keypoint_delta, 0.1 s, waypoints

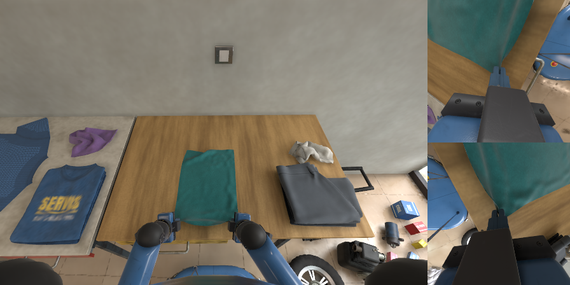R 86 810 228, -13 89 43, 11 -42 90, 3. L -155 808 229, 14 89 43, 9 42 -90, 3. Base. Head 0 52. Camera 1652, 0 78 62, 100 0 0

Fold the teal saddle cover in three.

R501510483501502495501498503 L501510483500503495499499503 B500500500 E499500
